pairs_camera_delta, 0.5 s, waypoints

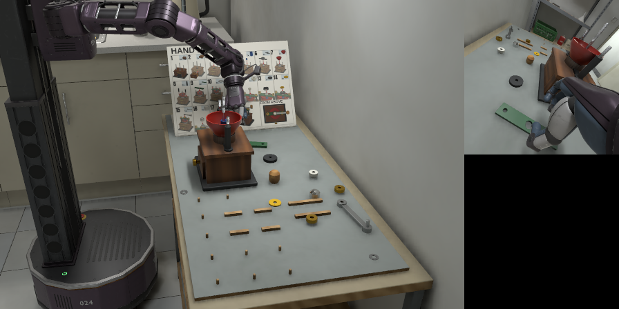R 40 -100 1423, 25 87 41, -13 45 -88, 26, tips 13 13 91, 13 66 92, 5 37 62, -9 33 55, -18 32 50. Base. Camera 656, 0 -89 -46

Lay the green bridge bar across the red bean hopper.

position x=-1 y=+73 z=+31 rotation rx=+0.0 ry=+0.0 rz=-0.2 grip=-1 thumb thumb_x=+0 thumb_y=+0 thumb_z=+0 index index_x=+0 index_y=+0 index_z=+1 middle middle_x=+0 middle_y=+0 middle_z=-1 ring ring_x=+0 ring_y=+0 ring_z=+0 little little_x=+0 little_y=+0 little_z=+0 | base forward=+0 left=+0 turn_left=+0.0
